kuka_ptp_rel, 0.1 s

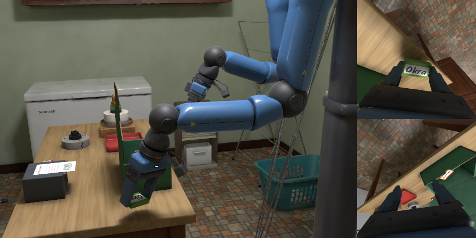R joints -29 -16 126 -10 -85 41, 391 -86 1013, 44 5 -90, 18 97 14, 80. L joints 15 3 89 7 -72 -55, 520 301 907, 36 -3 -93, 59 78 20, 65. Torso joints 838. Base. Camera 380 1140 1351, 3 -96 -27, -100 -3 -2

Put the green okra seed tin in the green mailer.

R: PTP_REL {A1 -0.12, A2 0.05, A3 -0.03, A4 -0.08, A5 -0.05, A6 0.10}
L: PTP_REL {A1 0.08, A2 0.03, A3 -0.06, A4 0.06, A5 0.02, A6 -0.09}
L: GRIP(55.0)
SET_base({forward 1.1, left -13.8, turn_left 1.20})
